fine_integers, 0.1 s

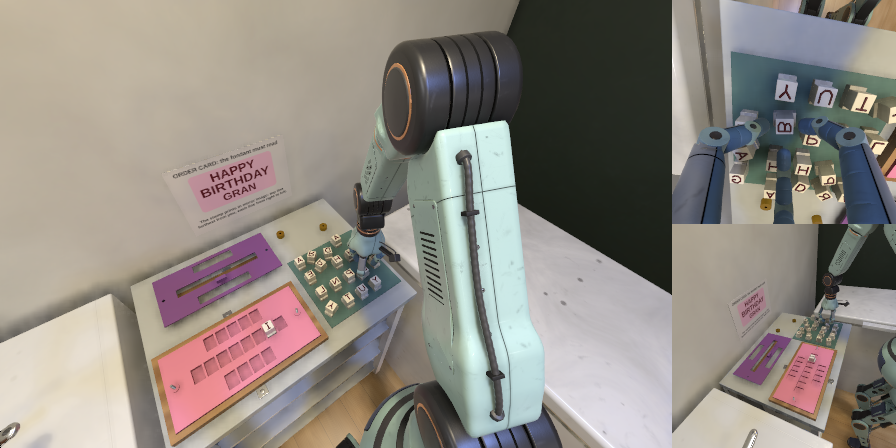R 371 -163 883, 0 0 -100, 36 93 0, 38, tips 0 -27 147, 23 13 146, -24 13 146. Base. Camera 37 165 1544, 56 -39 -73, -57 -82 0
37081,-16293,88305,-5715,-30859,69,3830,0,-2740,14689,2340,1324,14642,-2368,1331,14644,0,0,0

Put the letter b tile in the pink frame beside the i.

37138,-16211,87505,-5719,-30861,76,3839,0,-2743,14685,2355,1323,14637,-2382,1330,14639,2,0,0
